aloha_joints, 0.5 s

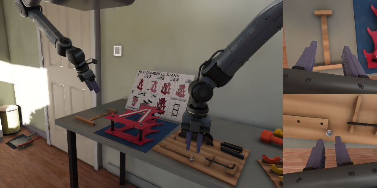R joints 46 64 -116 110 -28 -36 -71, 186 -325 68, 0 0 -100, 18 -98 0, 24. L joints 42 76 -111 127 7 -43 -104, 285 287 174, 45 -12 -89, -26 -97 0, 53. Torso joints 651. Base. Camera -415 -477 400, 82 52 -24, 54 -84 4
[0.736, 1.324, -1.931, 2.209, 0.129, -0.749, -1.817, 0.57, 0.805, 1.112, -2.028, 1.928, -0.485, -0.632, -1.236, 0.26, 0.651, 0.000, 0.000, 0.000]

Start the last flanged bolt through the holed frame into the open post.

[0.735, 1.324, -1.931, 2.209, 0.129, -0.749, -1.817, 0.57, 0.765, 1.042, -2.026, 1.821, -0.440, -0.600, -1.252, 0.26, 0.651, 0.000, 0.000, 0.000]
